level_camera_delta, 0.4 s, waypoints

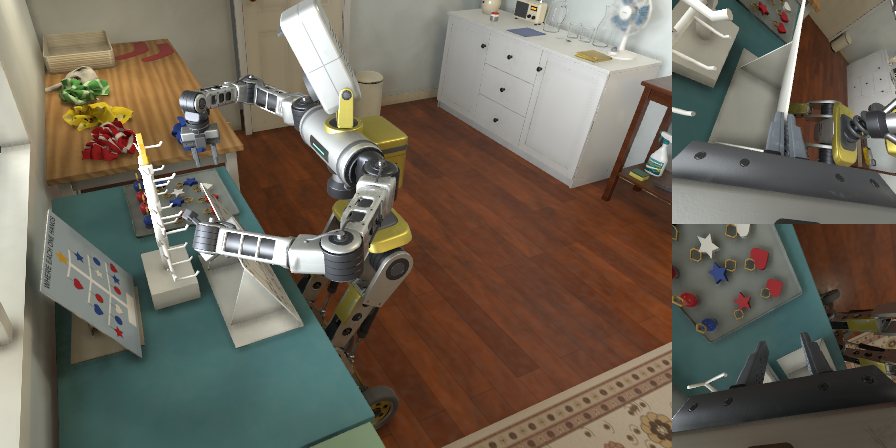R -398 774 1425, 6 99 8, 98 -7 19, 45. L -249 766 1001, 1 62 79, 78 -50 38, 3. Base. Camera 1026, 1 58 82, 100 -2 0

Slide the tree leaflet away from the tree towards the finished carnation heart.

R500500500 L568499356501500500501 B500500500
